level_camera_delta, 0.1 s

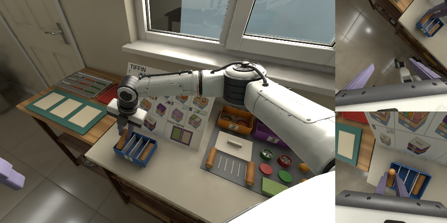R -178 505 388, -26 96 10, 92 28 -27, 25. L -348 291 83, 0 100 0, 91 0 41, 128. Base. Head -24 44. Camera 586, 0 70 72, 100 0 0

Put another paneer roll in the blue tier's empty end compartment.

R499516497500500500499 L500500500 B500500500 E501500
